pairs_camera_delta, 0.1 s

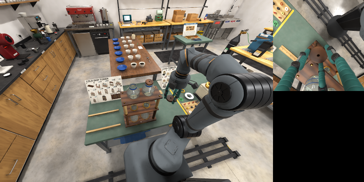R 237 49 628, 1 67 74, 22 72 -66, 56. Base. Camera 951, 0 -68 -73

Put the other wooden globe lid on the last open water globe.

position x=-44 y=-22 z=-23 rotation rx=-0.6 ry=-0.4 rz=+0.3 grip=-9 | base forward=+0 left=+0 turn_left=+0.0
